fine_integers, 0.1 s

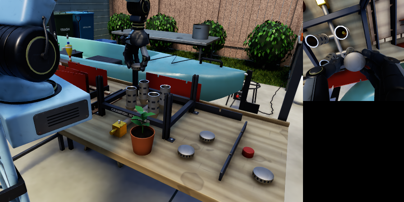R 625 194 241, 1 2 -100, 9 100 2, 58, tips 0 -39 175, 30 32 177, 0 43 179, -30 31 177. Base. Camera -96 -614 544, 65 63 -42, 71 -71 3
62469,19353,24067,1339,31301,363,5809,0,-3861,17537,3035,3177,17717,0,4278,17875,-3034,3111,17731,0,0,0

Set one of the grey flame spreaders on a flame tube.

60942,14367,23152,1282,31366,396,4334,0,-2625,17295,3034,3043,17694,0,2639,17628,-3034,2836,17681,1,0,-2
